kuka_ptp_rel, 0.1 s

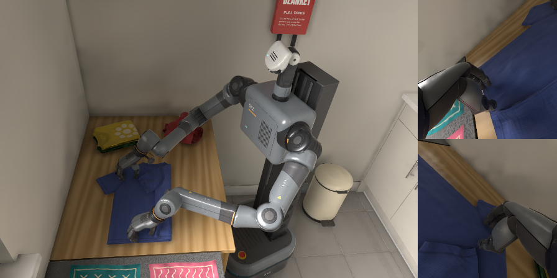R joints 26 32 -31 95 13 -75 52, 641 -214 33, -1 1 -100, 98 -22 -1, 37, tips 17 20 124, 26 74 124, 6 74 125, -15 74 121. L joints 46 37 -54 85 40 -56 34, 676 94 31, -1 1 -100, -93 36 2, 36, tips 17 -20 124, 26 -73 125, 6 -74 125, -15 -74 121. Torso joints 578. Base. Camera 861 822 1156, -39 -65 -65, -88 46 8

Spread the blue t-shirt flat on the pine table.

R: PTP_REL {A1 0.93, A2 -0.24, A3 0.32, A4 -1.24, A5 0.21, A6 0.12, A7 0.03}
L: PTP_REL {A1 0.72, A2 -0.43, A3 0.08, A4 -0.93, A5 0.50, A6 -0.08, A7 -0.45}
L: GRIP(36.5)
